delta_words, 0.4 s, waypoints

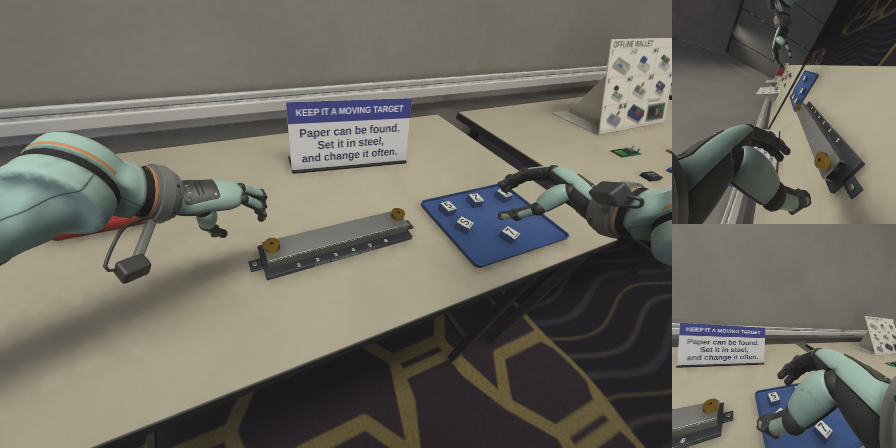R 287 264 342, -57 73 38, 34 -21 92, 49, tips 13 8 105, 20 69 106, 5 70 105. L -123 310 308, 10 92 37, -84 28 -47, 48, tips 13 -9 105, 20 -69 106, 5 -70 105. Base. Head -14 27. Camera 1222, 5 70 71, 100 -7 0

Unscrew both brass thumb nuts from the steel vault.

R left 33 down 18 away 15 tipaway 3 ccw 8 tipright 14 close 22t501512499i500494499m500494499 L close 21t501489499i500505499m500505499 B500500500 E501500
